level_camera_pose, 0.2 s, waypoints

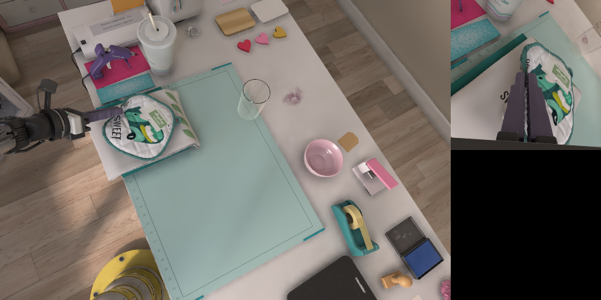R -194 696 342, 63 57 53, 78 -47 -41, 3. Camera 828, 12 93 33, 99 -13 0
R452674336563557553578453459003

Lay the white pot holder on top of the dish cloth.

R450677336562557554578453459036
